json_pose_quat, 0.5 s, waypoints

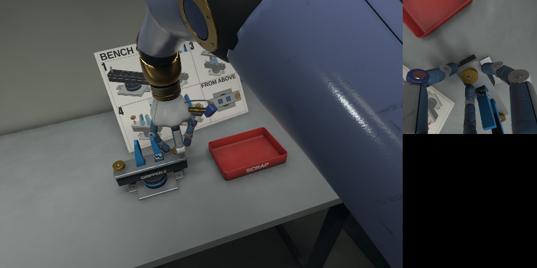R 613 -84 96, 0 0 -100, -10 100 0, 43, tips 0 -30 146, 26 15 146, -25 14 146. Camera 214 144 492, 62 -48 -62, -66 -75 -8
{"arm": {"position": [0.613, -0.084, 0.096], "rotation": [0.002, 0.050, -0.999, 0.000], "gripper": 0.043, "thumb": [0.000, -0.030, 0.146], "index": [0.026, 0.015, 0.146], "middle": [-0.025, 0.014, 0.146]}}

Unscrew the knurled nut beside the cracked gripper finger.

{"arm": {"position": [0.621, -0.086, 0.096], "gripper": 0.046, "thumb": [0.000, -0.031, 0.147], "index": [0.027, 0.016, 0.146], "middle": [-0.026, 0.015, 0.146]}}
